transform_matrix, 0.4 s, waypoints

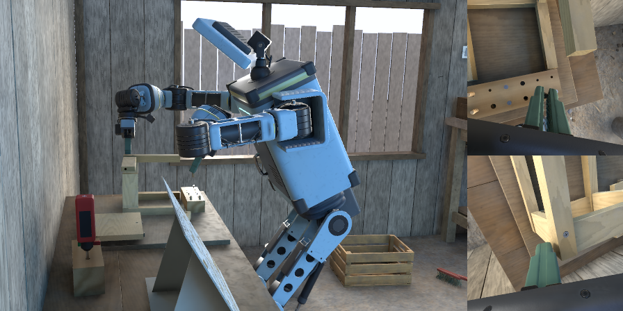R 561 -107 970, 2 35 -94, 5 94 35, 0. L 336 -21 937, 36 -26 -90, -41 -91 10, 6. Base. Camera 614 1930 1405, -21 -96 -21, -98 21 2
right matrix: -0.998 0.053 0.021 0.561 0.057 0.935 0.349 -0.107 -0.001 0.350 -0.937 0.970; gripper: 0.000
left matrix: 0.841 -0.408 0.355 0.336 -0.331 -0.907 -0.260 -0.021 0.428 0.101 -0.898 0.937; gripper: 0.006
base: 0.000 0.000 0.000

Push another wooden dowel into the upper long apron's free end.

right matrix: -0.998 0.053 0.022 0.562 0.057 0.935 0.349 -0.106 -0.002 0.350 -0.937 0.971
left matrix: 0.961 -0.048 0.271 0.371 0.078 -0.896 -0.436 0.001 0.264 0.441 -0.858 1.013; gripper: 0.000
